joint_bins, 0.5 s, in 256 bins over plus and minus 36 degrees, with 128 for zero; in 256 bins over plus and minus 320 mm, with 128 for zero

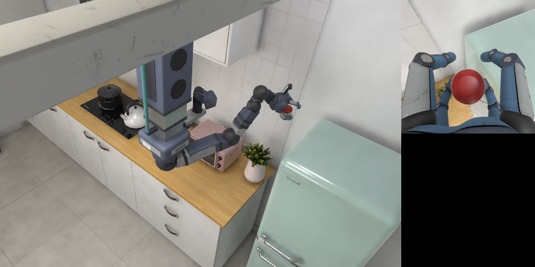R joints 24 91 68 -1 -104 136, 611 -277 742, 75 -35 -56, -65 -48 -59, 72, tips 0 -42 147, 42 0 147, 3 46 147, -46 -3 147. Torso joints 534. Base. Camera -688 -766 1680, 58 48 -66, 67 -74 6

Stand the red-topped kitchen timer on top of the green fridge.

128 128 128 128 128 128 97 128 128 128 128 128 128 127 128 128 128 128 128 128 130 123 128
